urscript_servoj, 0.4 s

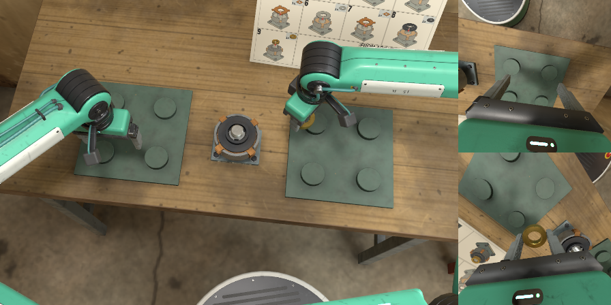R joints 103 35 -104 109 -82 81 -148, 535 -122 127, 0 0 -100, -65 76 0, 50. L joints 107 56 -109 111 97 -82 38, 539 292 122, -1 0 -100, 25 97 0, 102. Torso joints 589. Camera 144 94 1049, 34 -5 -94, -14 -99 0
servoj([1.7999, 0.6146, -1.8101, 1.9094, -1.4304, 1.4099, -2.5847]) # right
rq_move(140) # right
servoj([1.8638, 0.9828, -1.9094, 1.9436, 1.6899, -1.4275, 0.6674]) # left
rq_move(19) # left
set_torso([0.589])

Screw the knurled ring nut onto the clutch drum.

servoj([1.7670, 0.4007, -1.7623, 1.7941, -1.4181, 1.4159, -2.6822]) # right
rq_move(164) # right
servoj([1.8630, 0.9839, -1.9097, 1.9448, 1.6890, -1.4262, 0.6676]) # left
